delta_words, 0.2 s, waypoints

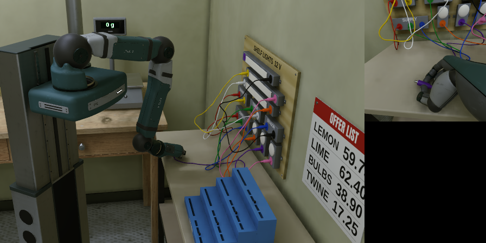R -14 855 1561, 5 71 71, 100 0 -6, 0, tips 17 35 106, 19 55 108, 7 45 63. Base. Camera 854, 1 41 91, 100 -2 0

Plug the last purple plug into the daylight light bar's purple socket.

R up 6 tipaway 0 open 1t504524484i506477483m500500500 B500500500
